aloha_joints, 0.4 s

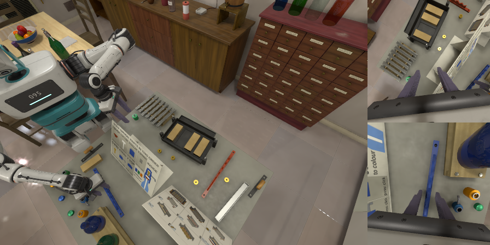R joints 83 4 -108 48 97 -72 -139, 578 -57 53, 0 0 -100, 6 -100 0, 44. L joints 126 55 -110 115 -79 95 108, 425 287 312, 13 17 -98, 79 -62 0, 58. Torso joints 399. Base. Camera 983 265 986, -42 29 -86, 63 78 -5
[2.201, 0.962, -1.919, 2.007, -1.384, 1.655, 1.883, 0.45, 1.455, 0.066, -1.880, 0.837, 1.700, -1.254, -2.431, 0.34, 0.399, 0.000, 0.000, 0.000]

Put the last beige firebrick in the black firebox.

[2.201, 0.962, -1.919, 2.007, -1.383, 1.655, 1.883, 0.45, 1.440, 0.062, -1.881, 0.826, 1.691, -1.242, -2.434, 0.34, 0.399, 0.000, 0.000, 0.000]
